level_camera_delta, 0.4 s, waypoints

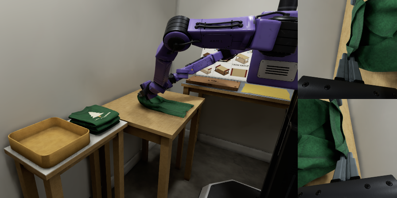R 39 341 1157, -87 49 3, -46 -85 27, 4. L -35 344 1030, -46 49 74, 46 84 -27, 4. Base. Camera 1149, 1 34 94, 100 -4 0

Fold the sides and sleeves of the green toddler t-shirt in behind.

R520501489500500500501 L520501489500500500501 B518500500
